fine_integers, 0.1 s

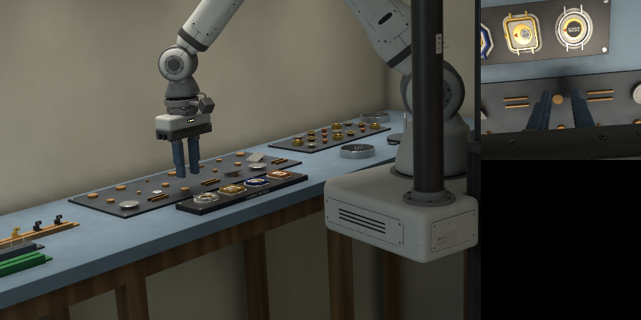R 388 369 52, 0 0 -100, -18 98 0, 26. Camera -1034 1130 454, 82 -52 -23, -54 -84 -6
38842,36923,5220,2828,-31254,44,2579

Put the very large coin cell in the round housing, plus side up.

42879,40025,4067,2856,-31292,6,2579
